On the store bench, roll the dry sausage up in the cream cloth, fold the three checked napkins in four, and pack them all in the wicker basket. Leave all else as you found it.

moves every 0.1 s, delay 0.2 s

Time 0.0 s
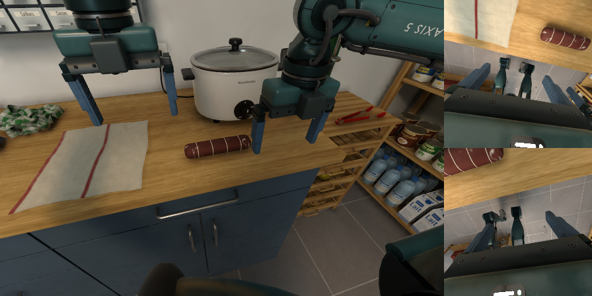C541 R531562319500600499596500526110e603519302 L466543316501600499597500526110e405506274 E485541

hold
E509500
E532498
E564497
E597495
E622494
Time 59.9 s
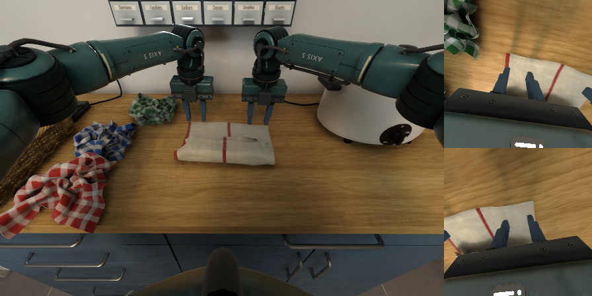C542 R528584367500600504600500495034e575528306 L481583371500600505600500495032e435528308 E500542

R502508503501499500500 L499508504
R500508500 L500507500
R500508500 L500508500
R500509500 L500509500
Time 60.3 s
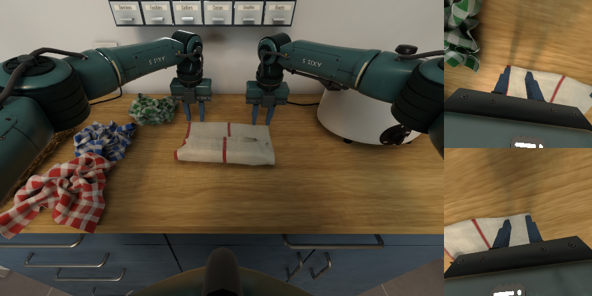C542 R531587371500600507600500495031e574530306 L480587376500600507600500495032e439531308 E500542

R500508500 L500508500
R500505500 L500505500
hold
L500500500
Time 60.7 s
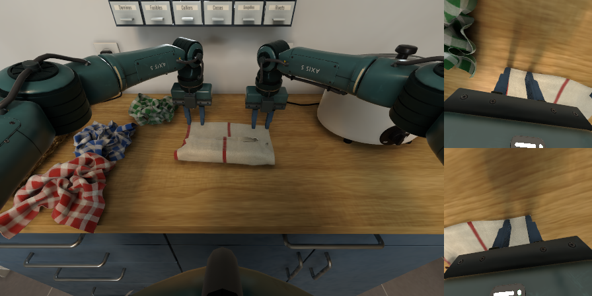C542 R531591371500600507600500495031e575532306 L480590376500600507600500495032e439532309 E500542

hold
hold
L500501500
L500502500
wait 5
R499501500500500500496 L501502500500500500495
R498501500500500500490 L502502500500500500490
L502502500
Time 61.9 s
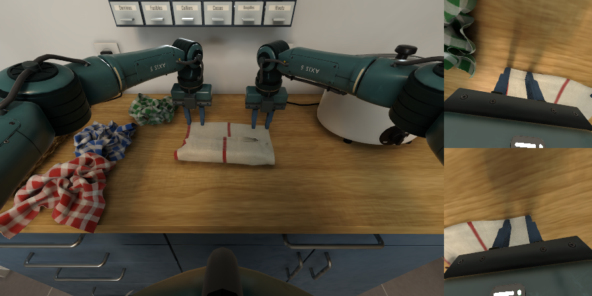C542 R531591371501600507600500495030e575532307 L480591376500600507600500495032e438533309 E500542

R498501500500500500497 L502502501500500500496
R497501500
R497501500500500501495 L502502500500500500495
L503502500
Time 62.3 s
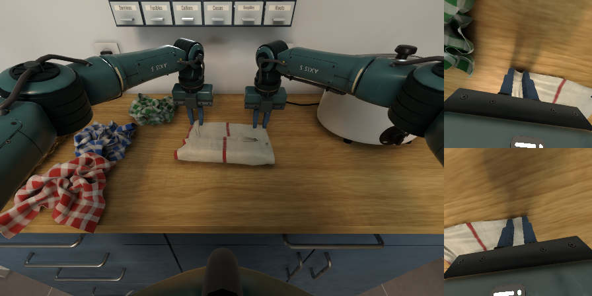C542 R530591371501600507600499495018e574532307 L481591376501600507600500495018e439533309 E500542

R498502500500500500496 L503502500500500500496
L502502500
R498501501500500500497 L502502501500500500497
R498501501 L503502501
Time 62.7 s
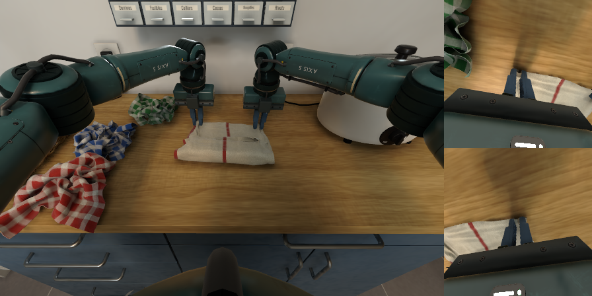C542 R529591371500600507600500495009e574532307 L482591376500600507600500495009e439533309 E500542

R499502501500500500495 L502502500
R498502500 L502502500
R498501500 L502502500
L502502500500500500490
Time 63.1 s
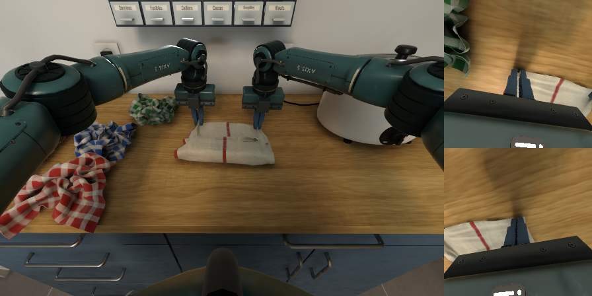C542 R528591371500600507600500495001e573532307 L483591376500600507600500495006e440533309 E500542

hold
hold
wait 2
R500493499501500500500e502492499 L500492497501500500500
R500484496502500500500 L500482494502500500500
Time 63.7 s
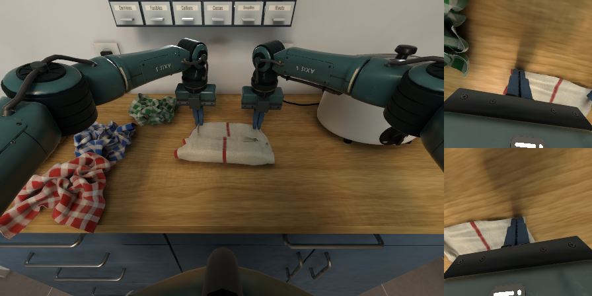C542 R528591371500600507600500495001e573532307 L483591376500600507600500495001e441533309 E500542

R500477493504500500500 L499475491504500500500
R500476491506500500500 L500476489505500499500
R500475489507501500500 L500476487506500499500
R500476486507500500500 L500476485507500500500e478478491
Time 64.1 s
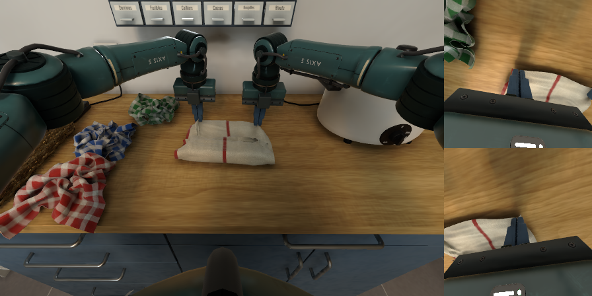C542 R528585369501599510600500495001e576528306 L483584373500599511600500495001e436528308 E500542

R500477483507500499500 L500478482507500500500
R500479481507500499500 L500480480507500499500
R500481479507500500500 L500482478507500499500
R500483478508500500500 L500483477508500499500
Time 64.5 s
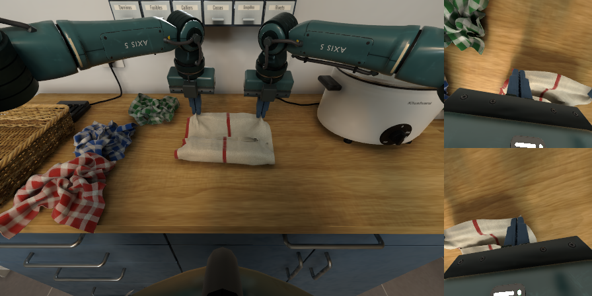C542 R528573362501597523600500495001e585519300 L483572366501597523600500495001e423518303 E500542

R500486476508500500500 L501485475508500500500
R500488475507500500500 L500489474507500500500
R500491475508500499500 L500492473507500500500
R500495475508500499500e511490489 L500495473507500499500
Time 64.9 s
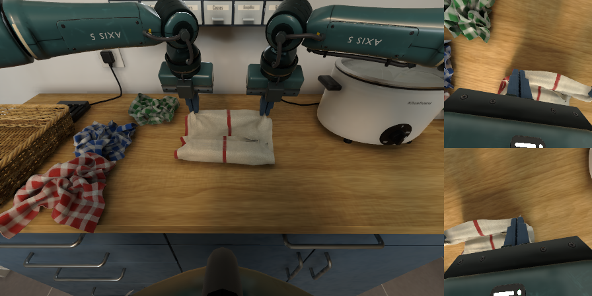C542 R528567353501594533600500495001e591516296 L483566357502594534600500495001e417513299 E500542

R500498474507500500500 L501498473507500499500
R500501475507500500500 L501501474508500500500
R500504476508500499500 L500504476508500500500
R500507478508500499500 L500507477507501500500
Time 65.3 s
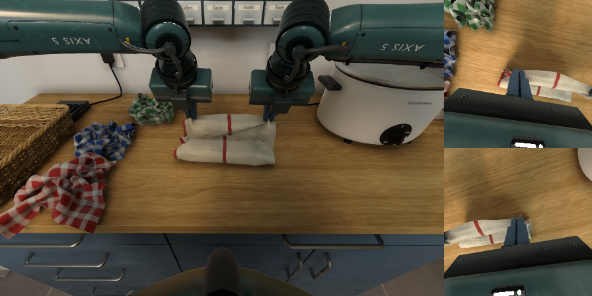C542 R528564342502590544600500495001e597512291 L483563345503590544600500495001e410510295 E500542

R500510480507500500500 L500510478507500500500
R500512481507500500500 L500512480507500499500
R500514484508500500500 L500514483507500499500e500498499
R500515486508500499500 L500515486507500500500e503500502
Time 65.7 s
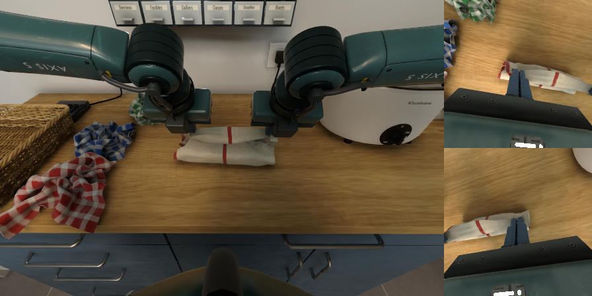C542 R528567332503584555600500495001e600512289 L483566335503584555600500495001e407509293 E500542

R500515488507500499500 L501515489508500500500
R500515491506500500500 L500516490507500500500
R500516493506500500500 L500515492506500500500
R500514494506500500500 L500514493506500500500
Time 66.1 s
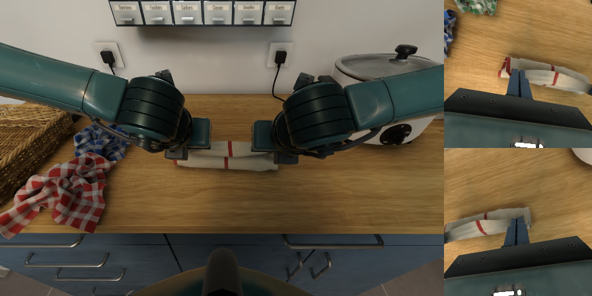C542 R528573326503576564600500495001e599513291 L483572329503577564600500495001e408510294 E500542

R500508496504500500500 L500509496
R500503499
L500500500500500500500
hold
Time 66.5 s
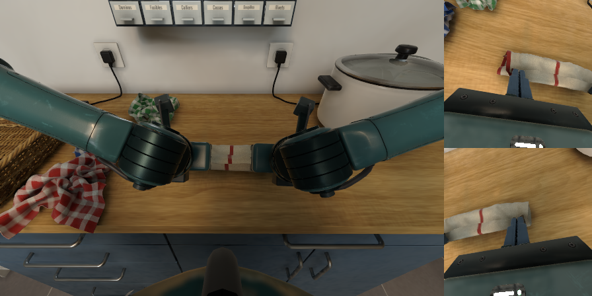C542 R528579323503571570600500495001e597516293 L483578326504571570600500495001e410512296 E500542

hold
R500500500501500500510 L500500500500500500510
R500500500501500500508 L500500500500500500507
hold
